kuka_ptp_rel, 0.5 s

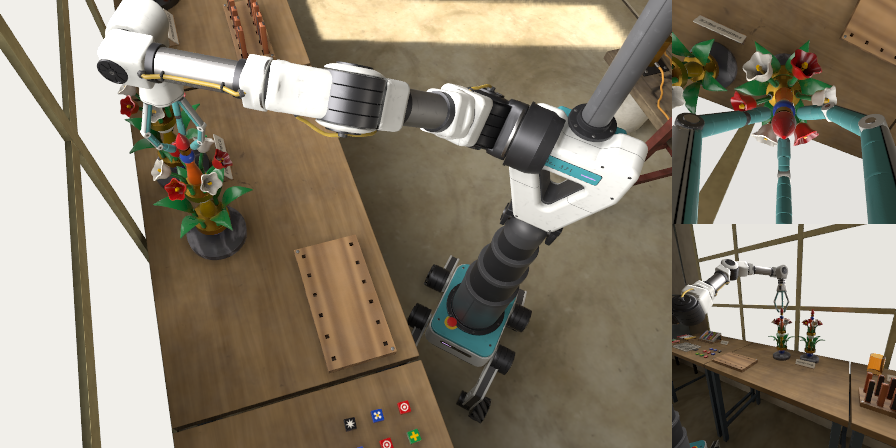R joints 132 20 102 57 -136 -91 -112, 354 -725 402, 0 0 -100, 78 62 0, 34, tips 0 -23 199, 21 12 199, -20 11 200. Torso joints 403. Base. Camera 810 -116 1289, -43 -23 -87, -49 87 1

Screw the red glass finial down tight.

PTP_REL {A1 3.61, A2 0.62, A3 5.13, A4 0.25, A5 -6.37, A6 2.04, A7 -31.61}
GRIP(8.5)
SET_thumb({thumb_x 0.0, thumb_y 11.1, thumb_z -3.7})
SET_index({index_x -12.6, index_y -8.0, index_z -4.7})
SET_middle({middle_x 13.7, middle_y -6.9, middle_z -4.6})
SET_torso({t1 -1.2})
